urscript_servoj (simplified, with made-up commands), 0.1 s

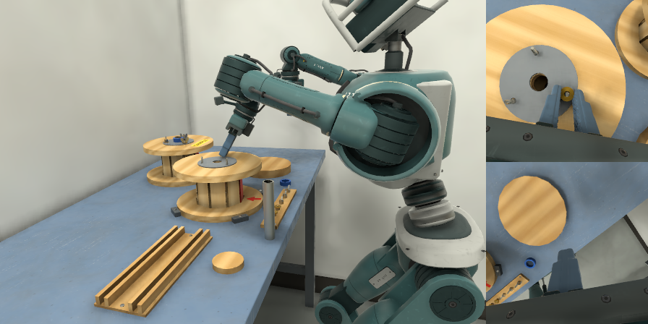R joints 111 84 -86 107 -80 114 -126, 355 -433 218, 0 0 -100, -47 -88 0, 0. L joints 110 -6 -102 82 -97 88 -83, 487 -77 153, 46 18 -87, 20 -98 -10, 18. Torso joints 327. Base. Camera 81 904 424, 32 -91 -28, -95 -32 -5
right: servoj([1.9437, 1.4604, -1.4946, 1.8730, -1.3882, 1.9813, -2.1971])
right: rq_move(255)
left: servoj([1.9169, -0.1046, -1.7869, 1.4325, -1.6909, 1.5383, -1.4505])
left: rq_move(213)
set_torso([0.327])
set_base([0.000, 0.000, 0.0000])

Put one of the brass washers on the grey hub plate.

left: rq_move(178)
